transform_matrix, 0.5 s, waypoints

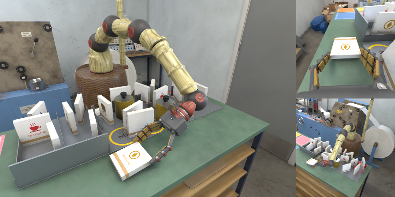R 793 -100 34, 0 -87 -50, -100 0 0, 103. Base. Camera 1180 -327 456, -76 48 -43, 53 85 1
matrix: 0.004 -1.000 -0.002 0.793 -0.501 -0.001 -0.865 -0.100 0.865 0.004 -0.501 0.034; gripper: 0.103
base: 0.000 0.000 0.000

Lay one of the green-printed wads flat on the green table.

matrix: 0.004 -1.000 0.003 0.792 -0.502 -0.004 -0.865 -0.099 0.865 0.002 -0.502 0.029; gripper: 0.132
